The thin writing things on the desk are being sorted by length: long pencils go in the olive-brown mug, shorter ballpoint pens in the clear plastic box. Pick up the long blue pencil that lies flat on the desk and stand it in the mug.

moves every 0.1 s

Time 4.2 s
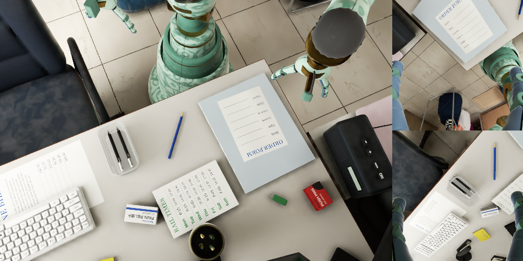C574 R458645350500600500593500464083t500451596i500549597e424616401 L549641313500600500407500536083t500550596i500451597e573628364

R499499502 L499499502
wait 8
L499500502500501500500t500499500i500501500
L493503503500508500500t500491499i500511497
L485507505500515500500t500488496i500512496e501508493
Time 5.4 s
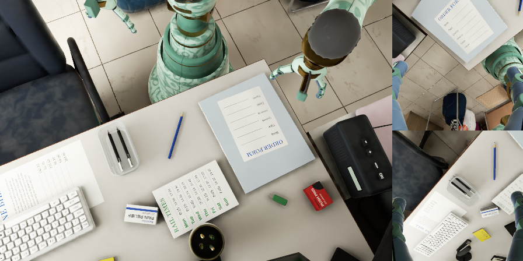C574 R458645350500600500593500464083t500451596i500549597e424616401 L547643313500600500410500544076t500544596i500457597e573628364

L478513507500522500500t500489494i500512493e502513490
R500500501 L474518508500528500500t500491492i500512490e501512491
L470522509499533500500t500487491i500511491e500509492
L467526510500535500500t500489493i500510494e498507492
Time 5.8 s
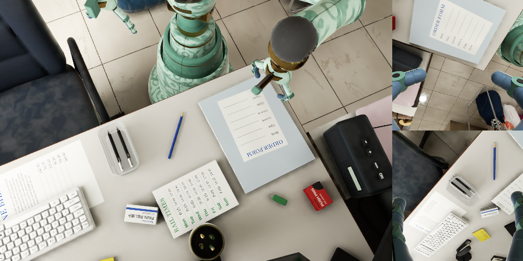C574 R458645350500600500593500464083t500451596i500549597e424616401 L535652316500600500439501579045t500529587i500473586e574633360

L467530511500535500500t500492496i500510497e496507491
L467532510500535501500t500491499i500510500e495508490
L468534509500535501500t500491500i500505500e493507488
L468536509500535500500t500494500i500505500
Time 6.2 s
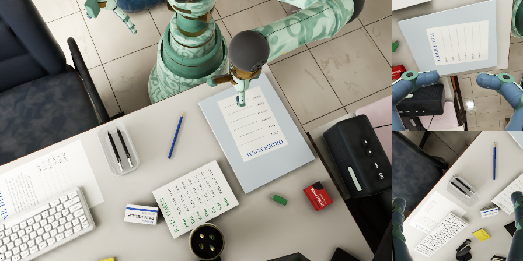C574 R458645350500600500593500464083t500450596i500549597e424616401 L521667320500600500488500599025t500518585i500482585e572636356

L469538510500535500500t500499500
L470539509500535500500
L471540509500535500500t500499500i500501500
L472541508500535500500t500498498i500507497e481509484
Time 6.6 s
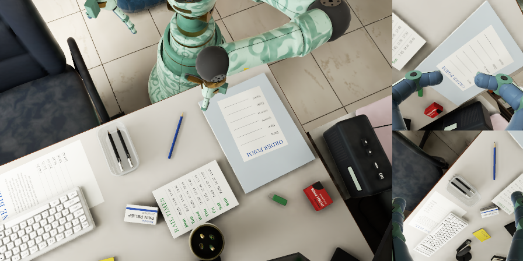C574 R458645350500600500593500464083t500450596i500549597e424616401 L508685324500600500542500591022t500517585i500484585e567641349

L473542508500535501500t500498500i500500499e480510484
L475543508500536501500i500499500e479513484
L477542507500536500500
L479542506500535500500
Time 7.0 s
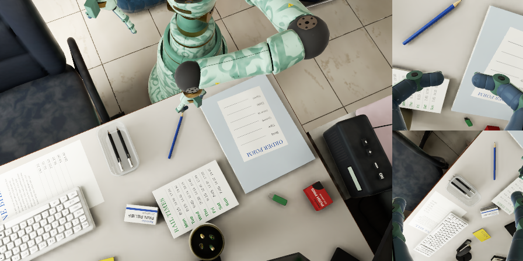C574 R458645350500600500593500464083t500450596i500549597e424616401 L497704326500600500583500555020t500516585i500485584e558646343

L481541506500535500500
L483540506499535500500
L485540505500535501500e479518490
L488538504500535500500
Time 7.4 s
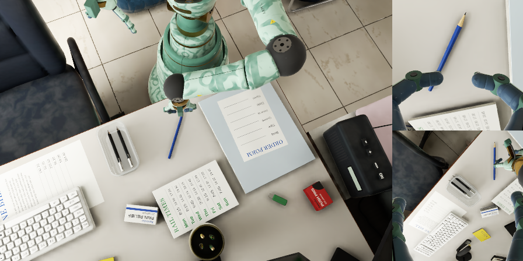C574 R458645350500600500593500464083t500450596i500549597e424616401 L490723328500600500600500504021t500516585i500484584e548654337

L491534503499531500500
L494530502500525500500
L496526502500514500500
L498522502
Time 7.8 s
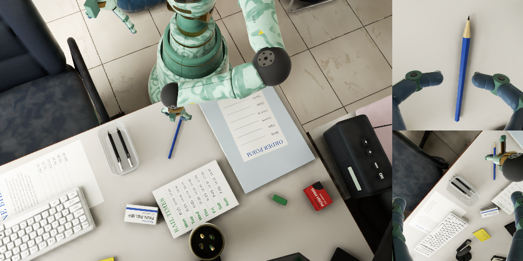C574 R458645350500600500593500464083t500450596i500549597e424616401 L487735329500600500597500474021t500516585i500484584e543662335

L499512502500501500500
L500503501
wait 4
L500498501
hold
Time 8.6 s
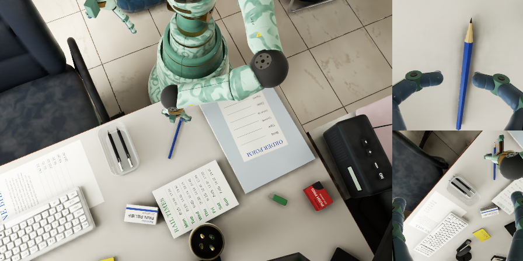C574 R458645350500600500593500464083t500450596i500549597e424616401 L487738329500600500596500473021t500516585i500484584e542664335

hold
hold
L504503503
L507507504
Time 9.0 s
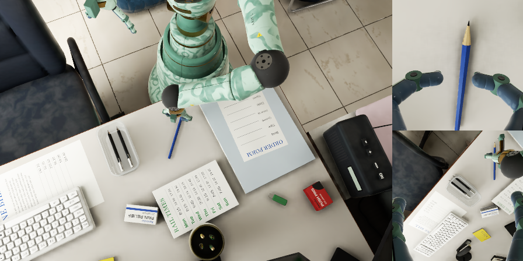C574 R458645350500600500593500464083t500450596i500549597e424616401 L488739330500600500596500473021t500516585i500484584e542665335

L506511503
L504514502499500500500
L501512501
L500509501
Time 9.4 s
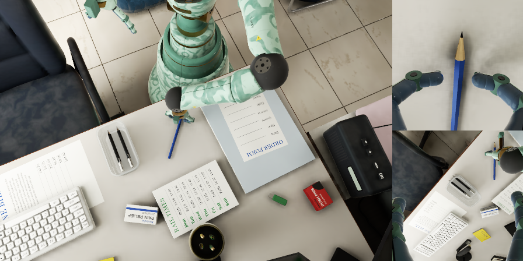C574 R458645350500600500593500464083t500450596i500549597e424616401 L489745330500600500596500473021t500516585i500484584e543668335

L500506501
L500503501
hold
L500500501
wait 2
Lt500495500i500505500
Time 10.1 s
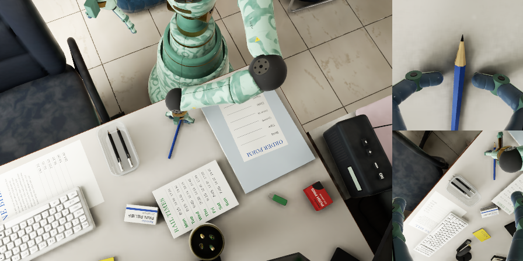C574 R458645350500600500593500464083t500451596i500549597e424616401 L489746330500600500596500473020t500516584i500484584e542669335

hold
hold
Lt500497500i500505500
Li500505500
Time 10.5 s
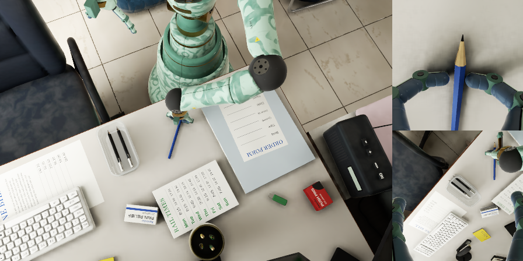C574 R458645350500600500593500464083t500451596i500549597e424616401 L489746330500600500596500473010t500511584i500489584e542669335

Lt500498500
Lt500497500i500505500
Lt500496500i500501500
Lt500499499i500504498
Lt500498497i500506496
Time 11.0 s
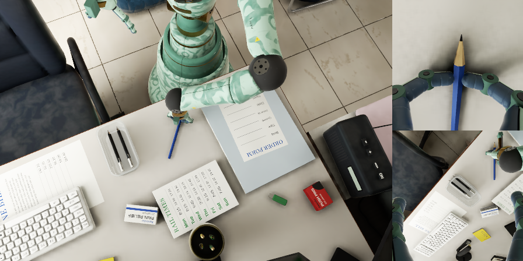C574 R458645350500600500593500464083t500450596i500549597e424616401 L489746330500600500596500473005t500508584i500493585e542669335

L500498501500501500500e498497500
L500493501500502499500t500497498i500506497e498494500
L501487500499503497500t500496499e497491499
L501481499499505495500i500506497
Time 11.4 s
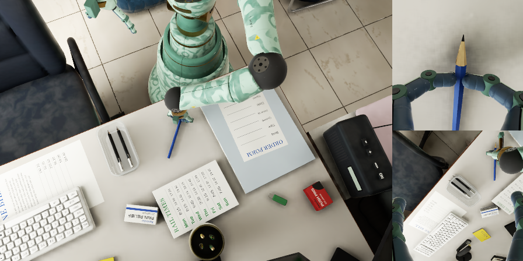C574 R458645350500600500593500464083t500450596i500549597e424616401 L489743330502600499595498470003t500509583i500494584e541666335

L501475496499508491500t500495498i500507496
L502469491498511488500t500494497i500509495
L504465486497514485500i500510494
L506463482497517482500t500493496i500511493
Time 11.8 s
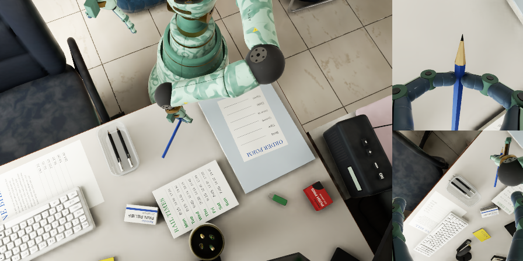C574 R458645350500600500593500464083t500450596i500549597e424617401 L491731325519598494587480455003t500508584i500494585e538658335

L507464478497518481500i500512491
L507465475496518480500e481480504
L508467474496518480500e481483504
L509470473497518481500e484487504
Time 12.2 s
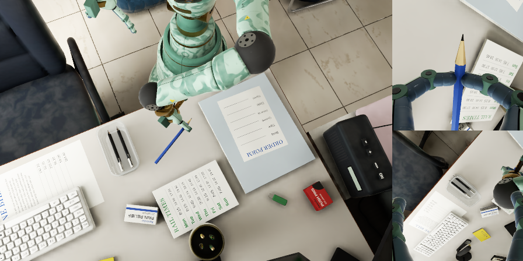C574 R458645350500600500593500464083t500450596i500549597e424616401 L494715314544588481562455436003t500508584i500494585e531649337

L509472472497518481500e485490504
L509473472496518480500e487490505
L509475472496519480500
L509476472497519481500e494498501
